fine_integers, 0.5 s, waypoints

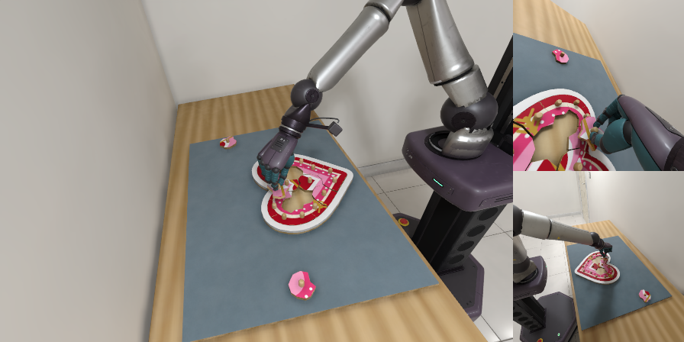R 574 11 74, 11 -5 -99, 78 63 5, 2, tips 15 34 125, 16 57 126, 7 45 64, -10 41 58, -22 41 53. Base. Camera 673 514 561, -7 -76 -64, -98 18 -11
57406,1063,7432,13083,27272,18,180,1485,3389,12451,1588,5650,12604,678,4488,6424,-1027,4143,5819,-2162,4110,5263,0,0,0

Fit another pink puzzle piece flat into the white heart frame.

50965,2219,6366,6944,29199,-195,0,1623,4282,12219,1714,4712,12301,677,4483,6404,-1052,4168,5807,-2093,4063,5279,-9,-13,-1
